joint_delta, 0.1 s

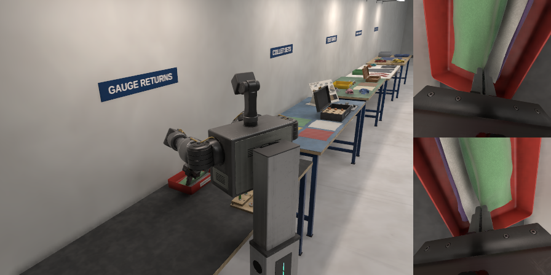R joints 86 12 -122 65 -42 -2 36, 683 -143 50, 32 13 -94, 87 35 34, 2. L joints 86 -6 -121 66 -62 -12 97, 613 41 50, 32 13 -94, -88 -34 -34, 2. Torso joints 842. Base. Camera -934 844 985, 80 -49 -34, -54 -84 -5

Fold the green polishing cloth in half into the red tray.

R496502506498498498495501 L499500499501501499500501 T501 B500500500
